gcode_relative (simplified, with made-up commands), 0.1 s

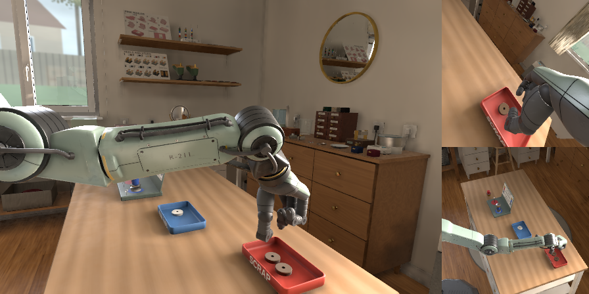R 821 189 65, 0 0 -100, 65 76 0, 20, tips 22 28 129, 23 83 130, 8 52 88, -13 48 78. Base. Camera 698 -331 345, 0 98 -18, 100 0 2

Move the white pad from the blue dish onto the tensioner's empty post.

G91 G1 X-0.7 Y0.2 Z0.8 A0.0 B0.0 C0.0 S20.5
M100 (ring) 0.0 0.1 1.6
